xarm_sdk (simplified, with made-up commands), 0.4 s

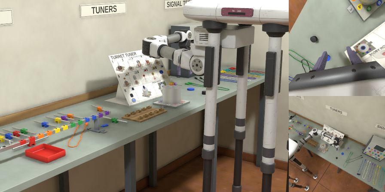R 607 -430 134, -1 0 -100, 54 84 -1, 62. Base. Camera -783 1833 659, 58 -78 -24, -80 -60 -1
arm.set_servo_cartesian([607.3, -429.6, 133.7, -179.7, -0.6, 147.5])
arm.set_gripper_position(475)
base.move(0.0, 0.0, 0.0)

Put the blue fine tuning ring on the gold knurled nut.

arm.set_servo_cartesian([634.0, -531.5, 96.0, -179.4, -0.2, 150.2])
arm.set_gripper_position(506)
base.move(0.0, 0.1, 0.0)
